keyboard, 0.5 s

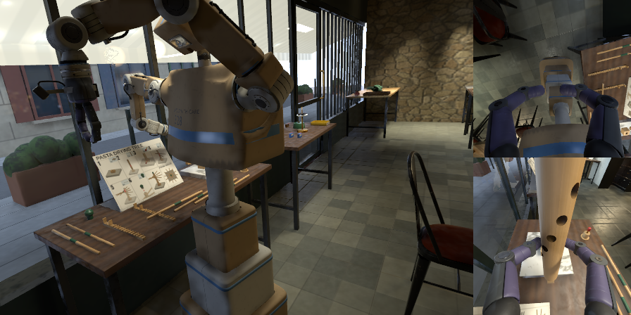R -326 316 1631, 58 41 70, 78 -2 -63, 33, tips 0 -23 145, 0 26 146. L -351 123 649, 0 100 0, -68 0 73, 22, tips 0 20 130, 0 -19 130. Base. Camera 582, -2 28 96, 100 8 0

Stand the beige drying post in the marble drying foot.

R> d54 f8 w94 i5 q1 l4 x15
